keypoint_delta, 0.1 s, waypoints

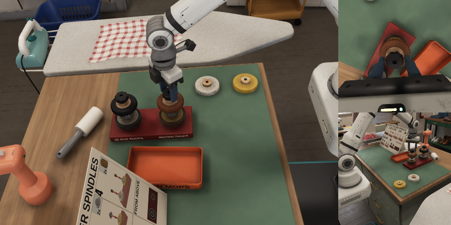R -78 731 700, 0 100 1, 57 1 -83, 47. Base. Camera 903, -8 76 65, 99 10 0

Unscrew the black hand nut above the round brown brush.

R501500500526501461473500539 B499500500
